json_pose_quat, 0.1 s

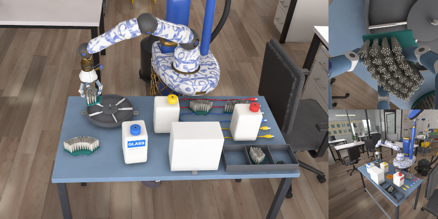R 114 -534 122, 0 1 -100, 99 14 0, 54, tips 0 -34 146, 33 19 147, -29 17 146. Base. Camera 1658 -620 1272, -74 24 -63, 26 96 6
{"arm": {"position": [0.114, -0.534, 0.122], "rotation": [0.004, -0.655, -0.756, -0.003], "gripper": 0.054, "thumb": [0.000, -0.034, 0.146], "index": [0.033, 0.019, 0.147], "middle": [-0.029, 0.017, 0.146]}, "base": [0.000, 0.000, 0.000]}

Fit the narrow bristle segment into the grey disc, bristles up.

{"arm": {"position": [0.116, -0.534, 0.115], "gripper": 0.040, "thumb": [0.000, -0.029, 0.145], "index": [0.022, 0.013, 0.144], "middle": [-0.024, 0.016, 0.145]}}
